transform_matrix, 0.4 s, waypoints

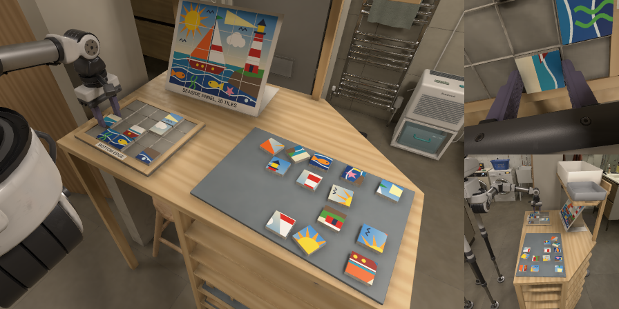R 640 402 25, 0 0 -100, -100 4 -1, 47. Base. Camera 222 -266 539, 62 36 -69, 50 -87 -1
matrix: -0.042 -0.999 0.005 0.640 -0.999 0.042 -0.002 0.402 0.002 -0.005 -1.000 0.025; gripper: 0.047
base: 0.000 0.000 0.000

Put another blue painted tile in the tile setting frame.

matrix: -0.042 -0.999 0.005 0.640 -0.999 0.042 -0.003 0.402 0.003 -0.005 -1.000 0.022; gripper: 0.062
